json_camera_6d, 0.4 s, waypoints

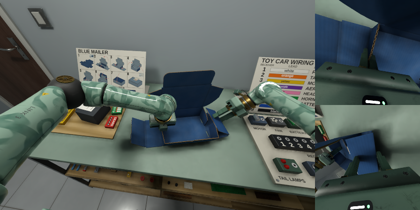R 307 64 584, -66 55 52, 75 38 55, 52. L 19 114 585, -2 52 86, 99 -9 8, 2. Base. Head 8 46. Camera 1319, 0 -70 -71
{"right": {"position": [0.307, 0.064, 0.584], "rotation": [-0.103, -0.746, 0.658, 0.748, 0.378, 0.545], "gripper": 0.052}, "left": {"position": [0.019, 0.114, 0.585], "rotation": [-0.117, -0.851, 0.512, 0.993, -0.091, 0.075], "gripper": 0.002}, "base": [0.000, 0.000, 0.000], "head": [0.143, 0.798]}

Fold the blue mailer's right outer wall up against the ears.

{"right": {"position": [0.295, 0.052, 0.573], "rotation": [-0.104, -0.803, 0.587, 0.759, 0.317, 0.569], "gripper": 0.051}, "left": {"position": [0.017, 0.120, 0.593], "rotation": [-0.115, -0.843, 0.526, 0.993, -0.088, 0.075], "gripper": 0.000}, "base": [0.000, 0.000, -0.001], "head": [0.142, 0.798]}
